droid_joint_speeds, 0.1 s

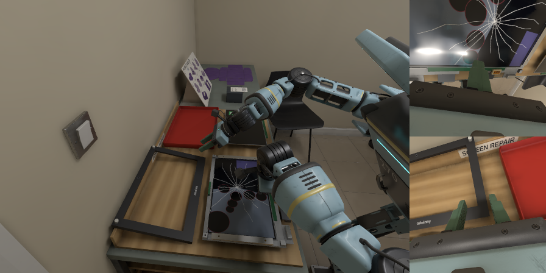R joints 137 24 -118 77 59 -47 73, 769 -173 110, 77 -1 -64, -1 -100 1, 44. L joints 122 25 -81 89 99 -80 64, 548 31 104, 0 -35 -94, 0 -94 35, 0. Torso joints 339. Base. Camera 679 534 656, 9 -81 -57, -99 -10 -2

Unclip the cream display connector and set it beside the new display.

[0.35, 0.29, -0.05, 1.00, -0.04, -0.43, 0.45, 0.60, -0.28, 0.11, 0.02, 0.03, -0.09, 0.36, -0.21, 1.00, -0.011, 0.000, 0.000, 0.00]
